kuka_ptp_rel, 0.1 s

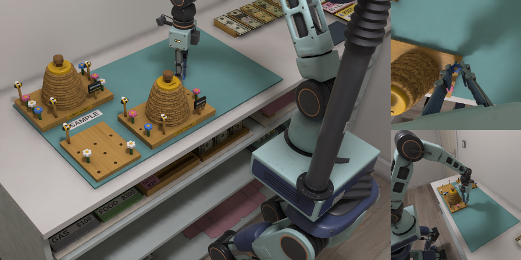R joints 9 31 16 102 -11 48 -17, 524 29 91, 0 0 -100, 49 -87 0, 22. Torso joints 313. Base. Camera -430 916 1021, 52 -53 -67, -68 -73 5

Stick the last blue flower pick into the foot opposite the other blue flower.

PTP_REL {A1 -0.03, A2 0.17, A3 -0.06, A4 0.12, A5 -0.06, A6 -0.29, A7 0.04}
GRIP(12.6)
